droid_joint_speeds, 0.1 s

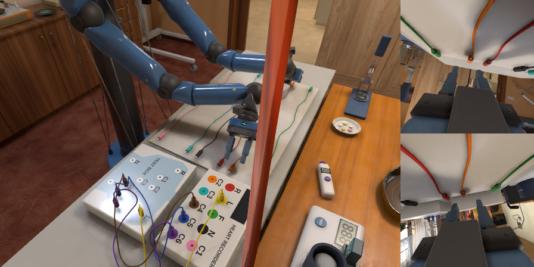R joints -13 46 57 -55 -101 -95, 699 -256 56, 13 -79 -59, 99 13 4, 42. L joints -6 47 55 -54 -99 -97, 698 332 56, 5 80 -60, -100 4 -3, 43. Torso joints 532. Base. Camera 932 -809 677, -41 63 -66, 84 54 -1

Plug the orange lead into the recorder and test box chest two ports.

[0.00, -0.10, 0.11, -0.10, 0.05, -0.13, 0.55, 0.01, -0.07, 0.14, -0.01, -0.03, -0.06, 0.55, -0.001, 0.000, 0.000, 0.00]
